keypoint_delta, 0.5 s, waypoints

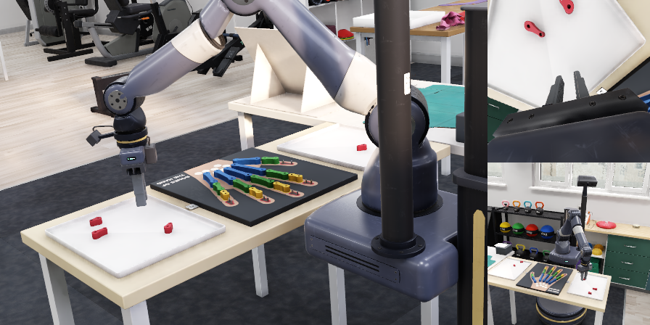R -268 510 1340, 1 100 0, -7 0 100, 22. Base. Camera 1375, -3 32 95, 100 10 0

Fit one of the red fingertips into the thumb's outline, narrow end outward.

R411519455524500510473500488 B500500500
